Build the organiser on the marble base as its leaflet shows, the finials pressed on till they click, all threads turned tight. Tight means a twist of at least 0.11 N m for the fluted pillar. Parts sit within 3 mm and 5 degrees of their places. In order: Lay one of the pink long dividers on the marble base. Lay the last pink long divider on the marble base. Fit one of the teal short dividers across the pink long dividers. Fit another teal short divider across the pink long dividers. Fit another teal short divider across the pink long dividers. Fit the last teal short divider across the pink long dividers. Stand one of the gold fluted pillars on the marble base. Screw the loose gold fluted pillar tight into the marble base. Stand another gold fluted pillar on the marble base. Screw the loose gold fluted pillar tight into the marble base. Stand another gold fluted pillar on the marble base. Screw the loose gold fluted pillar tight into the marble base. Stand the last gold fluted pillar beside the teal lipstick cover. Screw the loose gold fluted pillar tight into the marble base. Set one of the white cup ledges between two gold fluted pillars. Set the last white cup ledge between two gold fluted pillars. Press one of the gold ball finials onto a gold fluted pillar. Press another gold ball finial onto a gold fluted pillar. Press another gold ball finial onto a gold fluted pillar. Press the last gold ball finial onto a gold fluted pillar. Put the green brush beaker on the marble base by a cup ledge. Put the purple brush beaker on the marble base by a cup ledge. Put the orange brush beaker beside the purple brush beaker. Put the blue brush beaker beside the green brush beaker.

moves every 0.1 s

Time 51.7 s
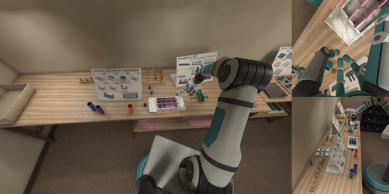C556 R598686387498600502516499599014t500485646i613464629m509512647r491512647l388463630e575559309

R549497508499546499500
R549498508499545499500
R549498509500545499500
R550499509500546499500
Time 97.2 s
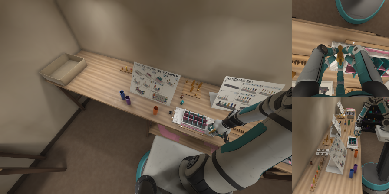C556 R628700309500600500450500586028t500478646i521493646m513518646r487518646l479493646e596546280

R499500499501447500500
R499499499500451500500
R500499499500469500500
R500499499500489500500
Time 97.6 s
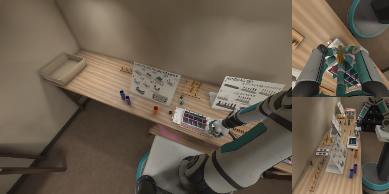C556 R628700309500600500411500546028t500478646i521493646m513518646r487518646l479493646e596546280

R500499499500498500500
hold
hold
R499500499t500501500i499500500m499499500r500499500l501501500
R499501499500501500500t500504500i496501500m497497500r502497500l504502500
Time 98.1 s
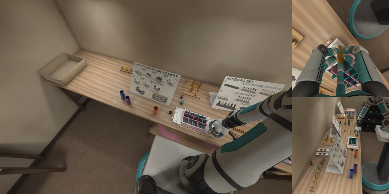C556 R628700309500600500411500545027t500479646i521493646m513517646r487518646l479493646e596546280

hold
R500499499500502500500t500504500i496501500m497496500r502497500l504501500
R500499499500505500500i496502500m498496500r502496500l504501500
R500499499500511500500t500499500i496502500m498496500r502497500l504501500
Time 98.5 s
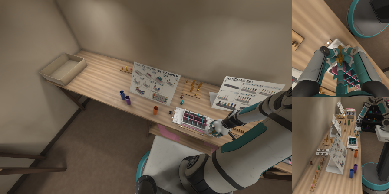C556 R628700309499600500414500550018t500482647i516495647m510513647r490514646l484495647e596546280

R500499499500527500500i496502500m497496500r503496500l505502500
R500499499500544499500i501500500m499500500r503496500l500500499
R500500499500552499500t500505498i495502497m496496497r503496497l506501496
R499500499500553500500t500509496i489504493m493491493r506491493l512503493
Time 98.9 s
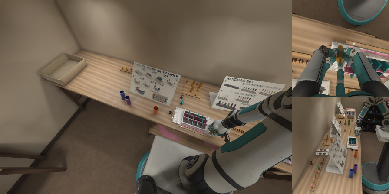C556 R628700309500600500461500592015t500483646i515495647m509512647r492513647l484496646e596546280

R500500499500553500500t500511494i484505490m490487490r508488490l517504490
R500499499500553500500t500510495i485505491m491488491l516504491
R499498499500553500500i486505492
R499498499500553500500m491489492r507488492
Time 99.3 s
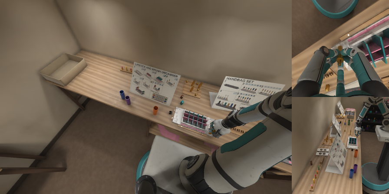C556 R628701309500600500539500592014t500484646i514495646m509511646r492512646l485497646e596546280

R499498499500553500500
R499498499500553500500
R499498499500553500500
R499498499500553500500
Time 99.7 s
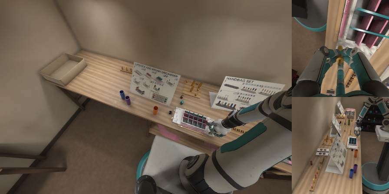C556 R628701309500600500589500546014t500484646i514495646m509512646r492512646l485497646e596546280

R499498499500553500500
R499498499500553500500
R499498499500553500500
R498498499500553500500
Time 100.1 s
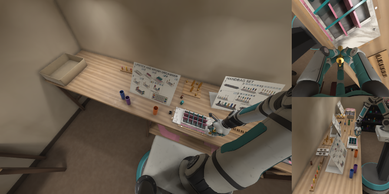C556 R628701309499600500592501460014t500484646i514495646m509512646r492513646l485497646e596546280

R498498499500553499500
R498498499500553499500
R499498500500553500500
R499498500500553500500
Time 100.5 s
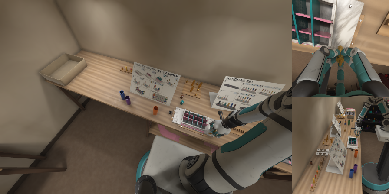C556 R628701309500600500536500407014t500484646i514495646m509512646r492513646l485497646e596546280

R499498500500553500500
R499498500500553500500
R499498500500553500500
R499498500500550500500
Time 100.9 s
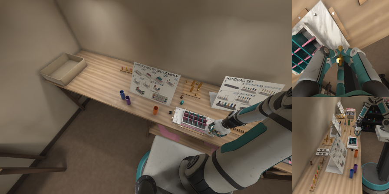C556 R628701309500600500459500409014t500484646i514495646m509512646r492513646l485497646e596546280

R499498500500531500500
R499498500500511500500i486505492m490489491r507489493l516503491
hold
hold
Rt500507496i490504494m492492494r505491495l512503493
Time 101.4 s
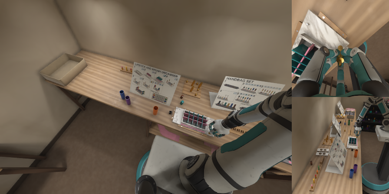C556 R628701309500600500443500418014t500484646i515495646m509512646r492513646l485497646e596546280

R499498500500498500500t500502499i496501498m497497498r502497498l504501498
R499498500500495500500t500499500i500499500m501500500r499500500l499500500
R499498500500489500500i501500500
R499499500500472500500t500499500m500500499r500501500l499500500
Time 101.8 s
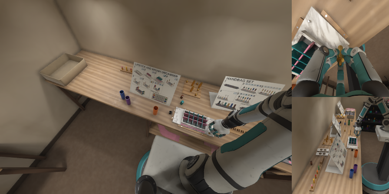C556 R628701309500600499449499414017t500482646i517495647m510513647r491514646l483496646e596546280

R500499500501456500500i500500499m500500499r500501499
R500499500501448500500t500497499i502498499m502502499r499503499l497499499
R500499499500447500500t500497500r498503500l497499500
R500499499500447500500t500499500m502502500
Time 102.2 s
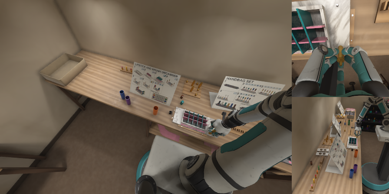C556 R628700309500600499528499404023t500480646i519494646m512515646r490516646l481496646e596546280

R500499499501447500500t500500501i502499500l498499500
R500499499501447500500t500499500m501502500r498501500l498498500
R499499499500447500500t500498501i501499501m501502501
R499499499500447500500i501500501r498501501
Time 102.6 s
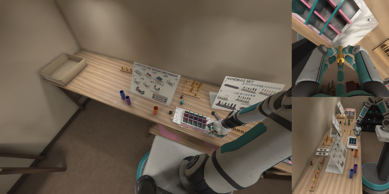C556 R628700309500600500588500453026t500479646i520493646m513517646r488517646l479494646e596546280

R500500499500447500500l500499501
R500500499500447500500
R500499499500447501500
R500499499500447501500
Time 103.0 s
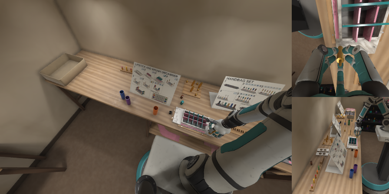C556 R628700309499600500596501530028t500478647i521493647m513518647r487518647l479493647e596546280

R500499499500447500500
R500499499500447500500
R499499499500447500500
R499499499501448500500
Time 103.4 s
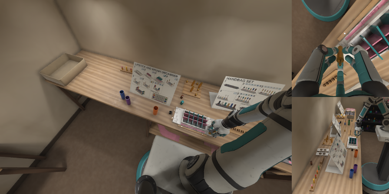C556 R628700309500600500546501589028t500478647i521493647m513518647r487518647l479493647e596546280

R500499499501448500500
R500499499500447500500
R500500499500447500500
R500500499500447500500
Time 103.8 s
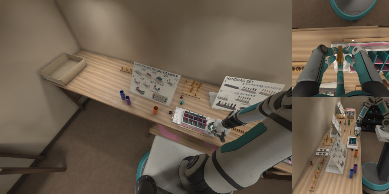C556 R628700309500600500469500595028t500478647i521494647m513518647r487518647l479493647e596546280

R500499499500447500500
R499499499500447500500
R499499499501451500500
R500499499501469500500
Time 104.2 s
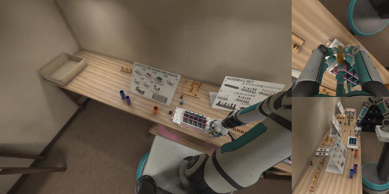C556 R628700309500600500413500550028t500478647i521493647m513518647r487518647l479493647e596546280

R500499499500489500500
hold
R500500499500500500500
hold
R500499499
Rt500502500i498500500m498498500r501498500l502501500
